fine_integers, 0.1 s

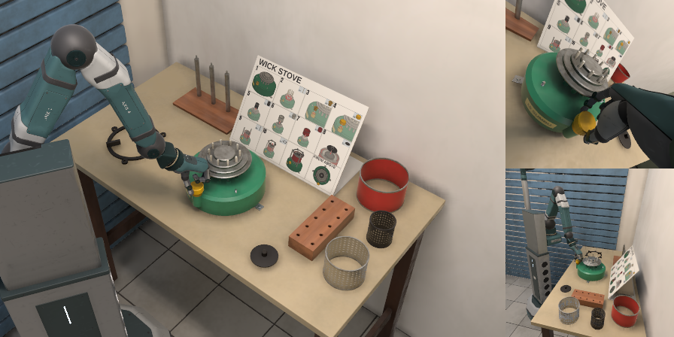R 69 -426 105, 0 0 -100, -1 -100 0, 14, tips -2 26 124, 29 66 125, 6 44 70. Base. Camera -1193 -174 1427, 68 -23 -70, -32 -95 0
6866,-42569,10517,31366,-212,-5,1417,-211,2617,12442,2948,6620,12534,609,4448,7030,0,0,0

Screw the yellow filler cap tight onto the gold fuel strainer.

6856,-42554,10512,31392,-211,-45,343,1289,3417,12243,2048,5920,12234,608,4449,6967,-1,0,1
